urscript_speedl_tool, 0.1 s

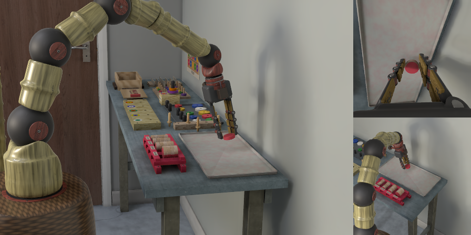R 180 533 1758, 24 97 -2, 88 -21 43, 39. Base. Camera 600, 0 27 96, 100 -1 0

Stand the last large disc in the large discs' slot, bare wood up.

speedl(in_tool([0.003, -0.103, -0.066, -0.47, -0.43, -1.87]), a=5)
rq_move(197)
set_base([0.000, 0.000, 0.00])
